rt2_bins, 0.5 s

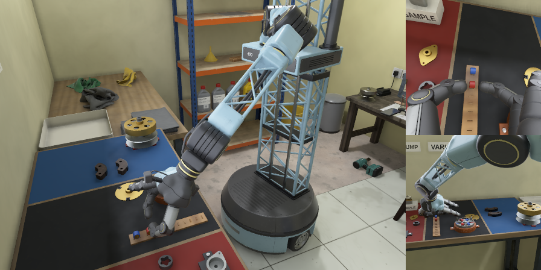R 956 436 46, 57 -20 -80, -20 -97 10, 24, tips 0 -25 157, 30 122 159, 0 22 160, -30 124 157. Camera 1139 996 616, -48 -74 -47, -83 55 -2

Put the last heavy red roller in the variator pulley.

0 128 128 122 128 127 128 216 128 128 128 128 127 128 128 128 128 128 128 128
